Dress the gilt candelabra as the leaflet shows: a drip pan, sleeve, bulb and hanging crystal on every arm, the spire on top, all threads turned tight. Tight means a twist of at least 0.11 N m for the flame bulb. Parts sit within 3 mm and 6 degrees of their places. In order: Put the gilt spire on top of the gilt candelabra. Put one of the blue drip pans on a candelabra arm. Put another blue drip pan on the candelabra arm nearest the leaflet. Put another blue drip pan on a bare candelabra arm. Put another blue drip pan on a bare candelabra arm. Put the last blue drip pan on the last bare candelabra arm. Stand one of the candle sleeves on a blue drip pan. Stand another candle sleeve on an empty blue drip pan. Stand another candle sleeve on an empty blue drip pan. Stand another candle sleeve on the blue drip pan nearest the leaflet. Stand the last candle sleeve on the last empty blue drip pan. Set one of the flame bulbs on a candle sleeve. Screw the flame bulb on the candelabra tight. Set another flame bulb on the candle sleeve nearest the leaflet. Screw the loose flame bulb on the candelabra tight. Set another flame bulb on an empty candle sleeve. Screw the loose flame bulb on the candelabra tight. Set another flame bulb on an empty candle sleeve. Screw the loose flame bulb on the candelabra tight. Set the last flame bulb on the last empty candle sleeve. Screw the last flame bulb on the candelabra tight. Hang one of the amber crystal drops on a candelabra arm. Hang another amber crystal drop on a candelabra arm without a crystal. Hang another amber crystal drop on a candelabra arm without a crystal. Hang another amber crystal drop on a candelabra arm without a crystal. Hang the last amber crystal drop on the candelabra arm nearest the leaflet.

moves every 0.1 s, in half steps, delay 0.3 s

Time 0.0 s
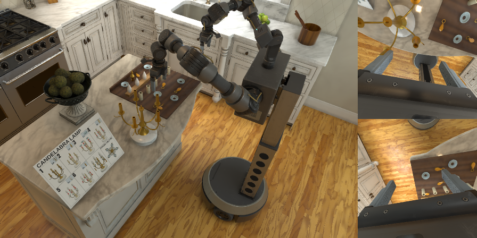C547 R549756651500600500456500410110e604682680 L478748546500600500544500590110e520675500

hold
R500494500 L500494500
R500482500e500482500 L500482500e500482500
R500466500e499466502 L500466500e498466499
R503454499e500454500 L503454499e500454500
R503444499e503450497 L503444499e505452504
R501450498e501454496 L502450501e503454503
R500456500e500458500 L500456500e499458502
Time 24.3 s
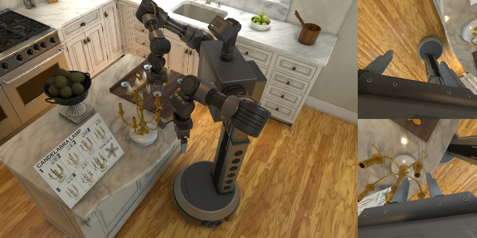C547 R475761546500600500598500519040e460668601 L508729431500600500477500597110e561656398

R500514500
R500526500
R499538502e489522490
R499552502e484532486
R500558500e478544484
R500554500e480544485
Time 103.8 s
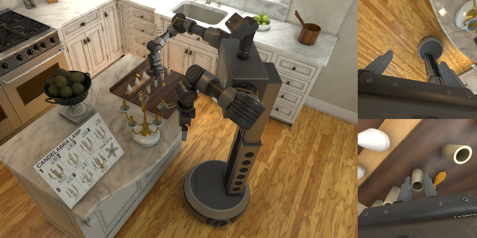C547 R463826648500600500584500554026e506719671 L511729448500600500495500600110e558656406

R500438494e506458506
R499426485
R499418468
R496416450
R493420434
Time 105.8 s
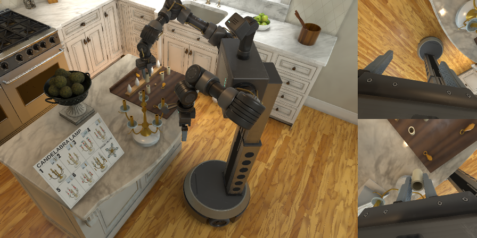C547 R457760577500600500584499554026e492673625 L511729448500600500495500600110e558655406

R495456430e509478431
R496466446
R495478465
R496488480
R498494493
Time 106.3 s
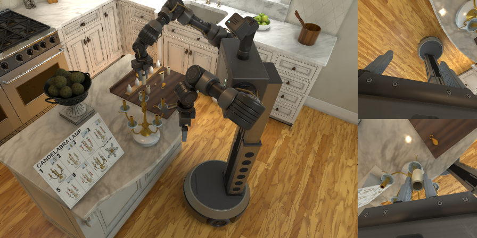C547 R455746556501600500584499554026e494665604 L511729447500600500495500600110e558655406

hold
hold
hold
hold
R500504500
R500510500
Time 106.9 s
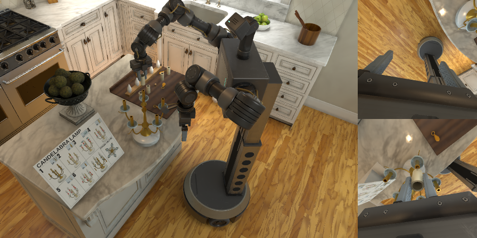C547 R454745554500600500584500554026e495664601 L511729448500600500495500600110e558655406

R499518502
R499526502
R499534502
R500538500
R500536500
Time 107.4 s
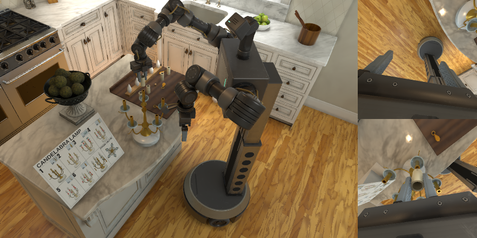C547 R454749554500600500584500554026e493667602 L511729448500600500495500600110e558655406

R502532501
R500522500
R500514500
R499508502
R501504503
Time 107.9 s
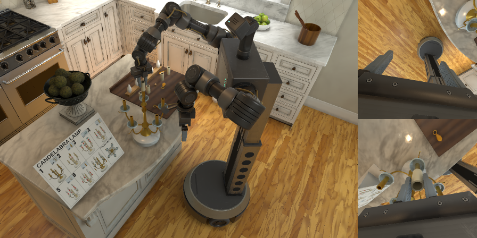C547 R454757554500600500584499554026e490672602 L511729448500600500495500600110e558655406

hold
R500500500
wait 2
R500506500
R500512500
R502524501
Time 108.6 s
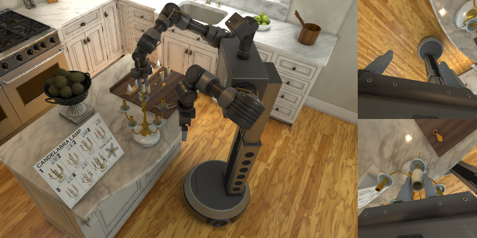C547 R454759554500600500584500554026e490673603 L511729448500600500495500600110e558655406

R502534501
R500542500
R500546500
R500542500
R500532500e496514501
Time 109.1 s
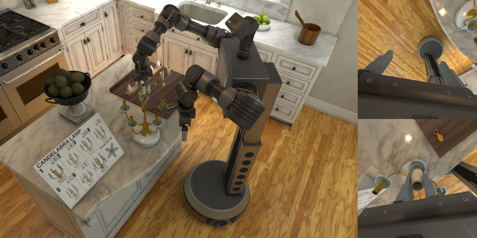C547 R454764554500600500584499554026e488677603 L511729448500600500495500600110e558655406

R500518500
R502508501
hold
hold
hold
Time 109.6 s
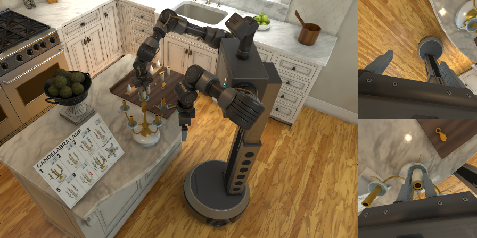C547 R454773554500600500584499554026e486681602 L511729448500600500495500600110e558655406

R500500500500500500518
hold
R500500500
hold
hold
hold
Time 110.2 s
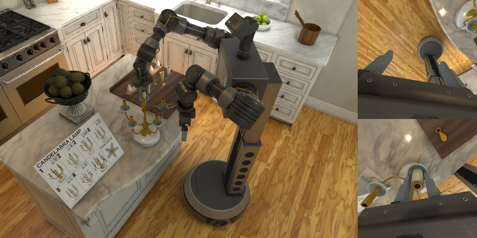C547 R454773554500600500584500554044e486681603 L511729448500600500495500600110e558655406

R500494500
R500484500
R500472500
R499464502
R499458508
R497458520
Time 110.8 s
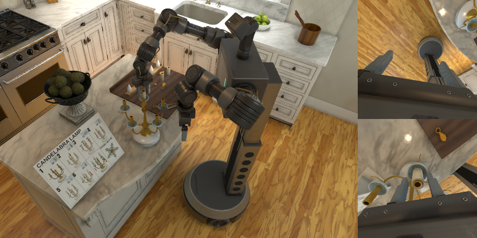C547 R454769554500600500584500554044e487679603 L511729448500600500495500600110e558655406

R500486542
R502520566
R505540584
R508544592e501516581
R515548598e506518587
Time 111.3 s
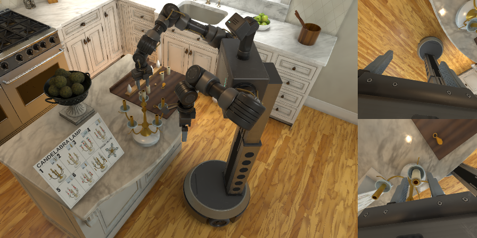C547 R454765562500600500584500554044e489676610 L511729447500600500495500600110e558656406

R518546600500500500503e510522588
R519548604e515524592
R519544604e518526587
R521544605e523536593
R520546607e528544595
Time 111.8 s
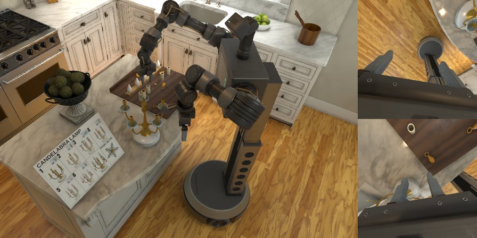C547 R458779591500600500584500554047e490682633 L511729448500600500495500600110e558655406

R520544607
R523542605
R523542603e544542585
R525542604e546546580
R525544606e550544575
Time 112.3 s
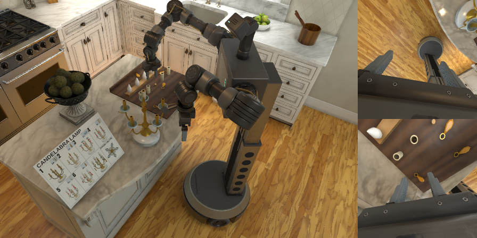C547 R463789616500600500584500554047e498691657 L511729448500600500495500600110e558656406

R523542603500500500503e554546570
R523544603
R524544602
R522544595e554540551
R523542586
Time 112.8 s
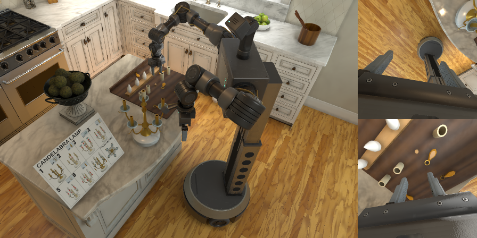C547 R470802646500600500584500554050e512703676 L511729448500600500495500600110e558655406

R519536572
R514530558
R509522535
R505512521
R501504509
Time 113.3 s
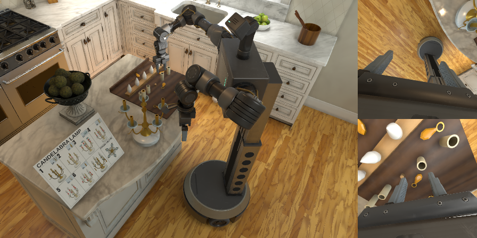C547 R474811665500600500584500554050e523711685 L511729448500600500495500600110e558655406

hold
hold
R500504500
R500512500
R500522500
R500528500500500500494
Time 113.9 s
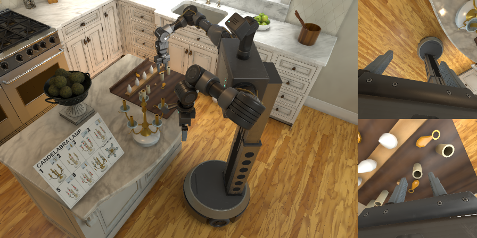C547 R475813668500600500584500554050e524712686 L511729448500600500495500600110e558655406

R500534500
R501538498500500500489
R501536498
R500530500
R500522500
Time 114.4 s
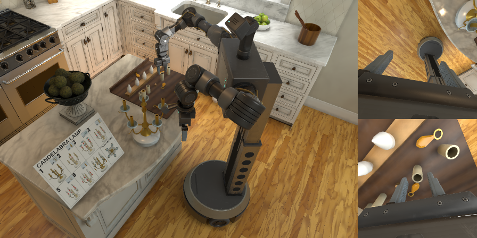C547 R475820668500600500584500554039e522716685 L511729448500600500495500600110e558655406

R500512500
hold
R500500500499500502497
R500500500499500502481
hold
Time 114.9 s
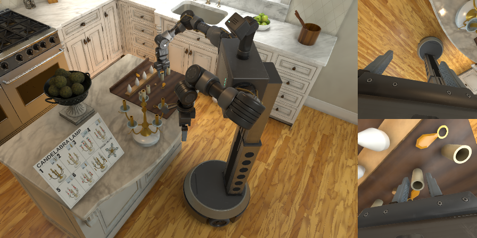C547 R475826668501600500584500554039e520719684 L511729448500600500495500600110e558655406

hold
hold
R500500500500500500493
R500500500500500500504
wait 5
R500490500
R500480500
R500462500
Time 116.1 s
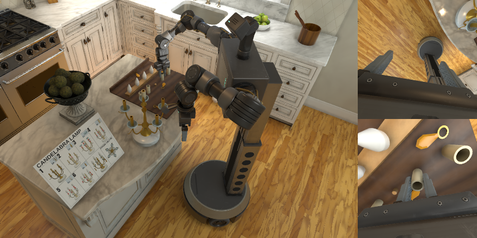C547 R475826668500600500584500554026e521719684 L511729448500600500495500600110e558655406

R503446499e508468507 Le500500500
R502426488
R503416473
R503416455501500498500
R505424438
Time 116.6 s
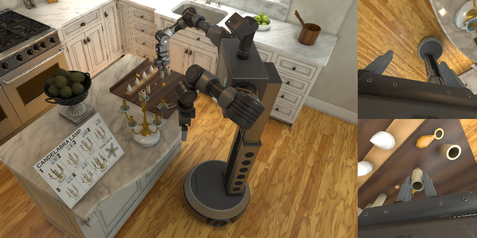C547 R475812666499600500584501554026e524713686 L511729448500600500495500600110e558655406

R504430421
R506436411
R506442403e464464470
R508448399e455460459
R507450394e450448449
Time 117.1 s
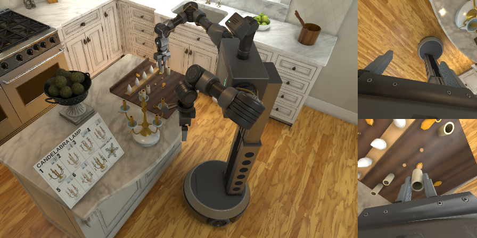C547 R476793647500600500584500554026e521704684 L511729448500600500495500600110e558655406

R507452394e450446442
R508454393e450454438
R508456393e452450430
R508456393e456440421
R508456393e459446418
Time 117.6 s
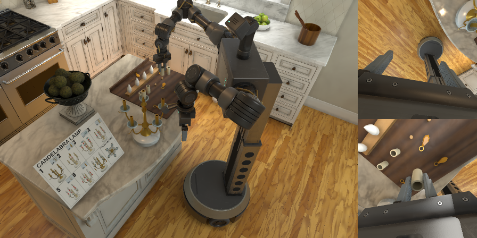C547 R478782623500600500584500554026e509692670 L511729448500600500495500600110e558655406

R507456394e462458419
R506456392e466462416
R508456393e470462411
R507456394e476464411
R508454393e481464409
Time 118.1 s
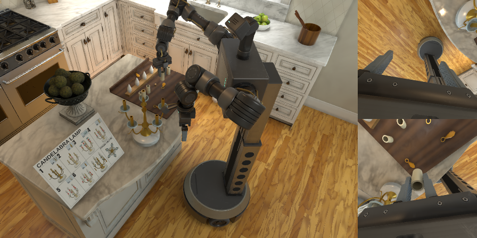C547 R480769591500600500584500554026e498679648 L511729448500600500495500600110e558655406

R508454393e488466407
R508454393e494466409
R507454394
R506452396
R507454401
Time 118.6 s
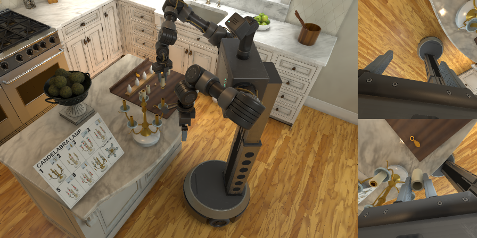C547 R482757563500600500584500554026e494669623 L511729448500600500495500600110e558655406

R507460413e517470421
R505468430e526464433
R503476450e523470453
R502486471
R500494487
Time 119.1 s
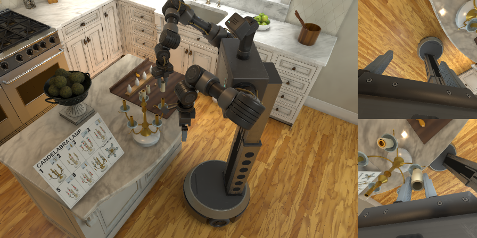C547 R484746540500600500584500554026e497661601 L511729447500600500495500600110e558655406

hold
hold
R501500503499500502500
R502500501
hold
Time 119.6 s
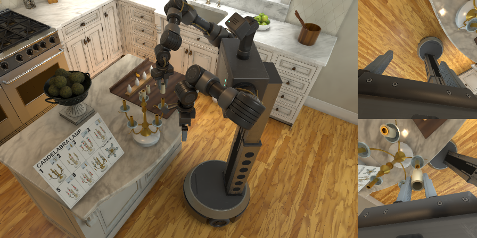C547 R484745538500600500584500554026e498659597 L511729448500600500495500600110e558655406

R500502500
R500506500
R499514502
R499522502
R502530501
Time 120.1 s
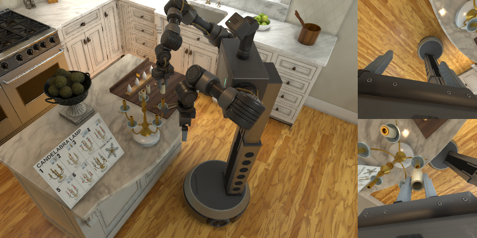C547 R484746537499600500584501554026e498660597 L511729448500600500495500600110e558655406

R502536501
R502538501
R500534500
R500526500
R500518500
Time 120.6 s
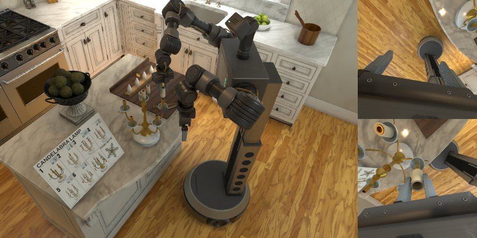C547 R484755538500600500584500554026e495665596 L511729448500600500495500600110e558655406

R500512500
hold
R502502501
hold
hold
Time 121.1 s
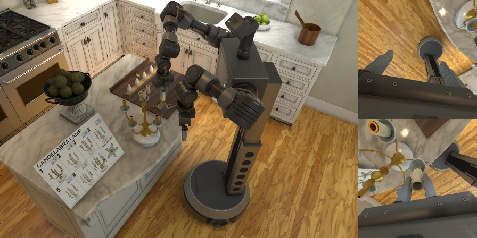C547 R484758537499600500584501554026e493668596 L511729448500600500495500600110e558655406

R499500502
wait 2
R500500500
R500502500
R500508500
R500518500
R502528501
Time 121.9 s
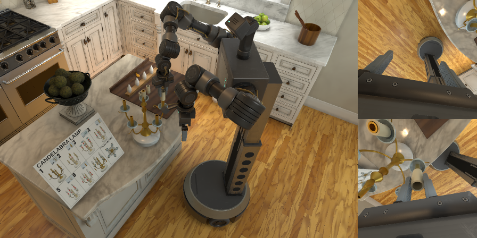C547 R484759538499600500584501554026e493668596 L511729448500600500495500600110e558655406

R500538500
R500546500e488526492
R500546500e490524492
R502538501
R502526501
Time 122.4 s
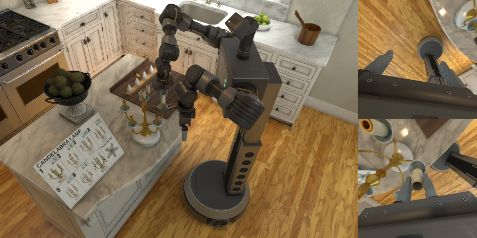C547 R484767538500600500584500554026e491673595 L511729448500600500495500600110e558655406

R500512500
R500506500
hold
hold
hold
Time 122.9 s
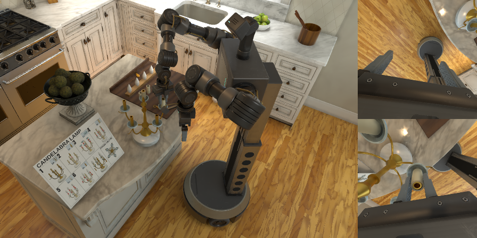C547 R484773537500600500584501554026e489677594 L511729448500600500495500600110e558655406

R499500502500500500518
hold
hold
hold
hold
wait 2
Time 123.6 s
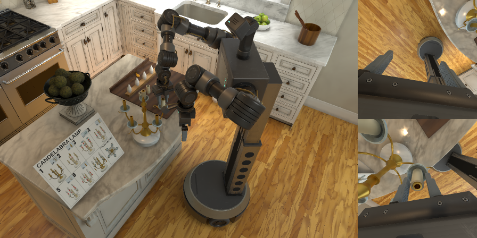C547 R484773538499600500584501554044e489677594 L511729448500600500495500600110e558655406

hold
R500492500
R502482501
R502468501
R501462503
R495470515
R491484533
R491508556
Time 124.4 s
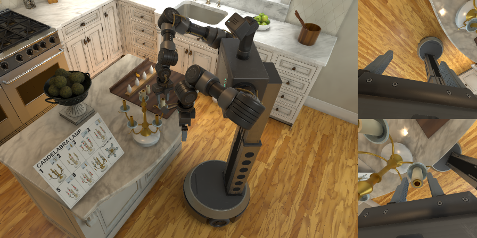C547 R484769538499600500584501554044e490673595 L511729448500600500495500600110e558655406

R491530575
R493542593e489520579
R494544604e495520587
R496540609e499524593
R498538609e505526595
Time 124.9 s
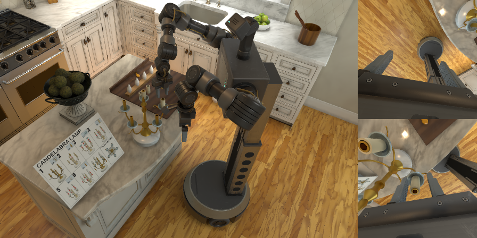C547 R482771553499600500584501554044e489675609 L511729448500600500495500600110e558655406

R500536608e511522595
R500534610501500498503e518524595
R500532610e525524598
R499532612e532526598
R500530610
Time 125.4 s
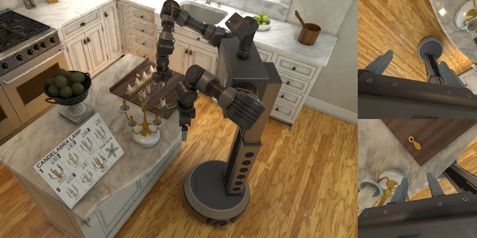C547 R481781582500600499584500554044e491681635 L511729448500600500495500600110e558655406

R502530611e542544599
R503530613e550548600
R503530613e557538592
R503530613e561540585
R504528611e567546582
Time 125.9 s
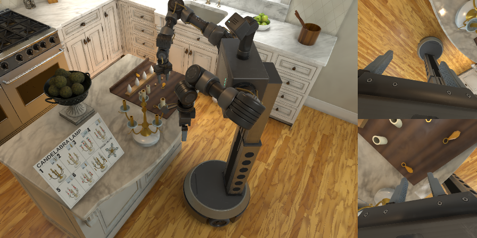C547 R481789609500600499584500554047e502691662 L511729448500600500495500600110e558656406

R504528609
R506528610
R505530612
R506530610502500501503
R508532611
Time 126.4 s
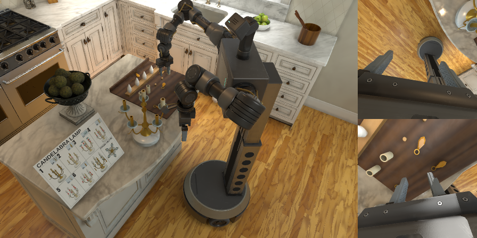C547 R482797641500600499584500554047e519701682 L511729448500600500495500600110e558656406

R509532609e559536537
R509536607
R511536601
R511532584
R510528567
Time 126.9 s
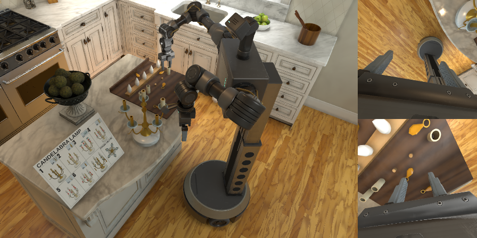C547 R484806671501600500584500554050e534710692 L511729448500600500495500600110e558656406

R506522542
R503514527
R502506511
hold
hold
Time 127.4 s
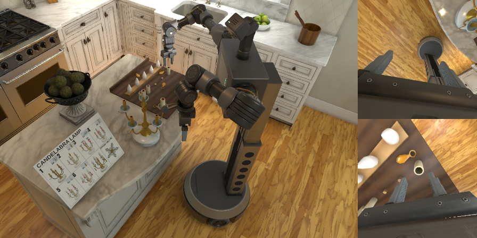C547 R486812686500600500584500554050e539713694 L511729448500600500495500600110e558656406

hold
R500504500
R500510500
R498520499
R498528499500500500494
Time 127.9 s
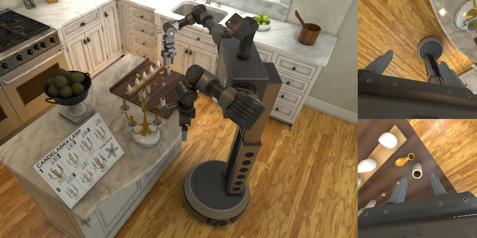C547 R487814687500600500584500554050e539713694 L511729448500600500495500600110e558656406

R500536500
R500538500500500500489
R500536500
R500530500
R500520500499500502500
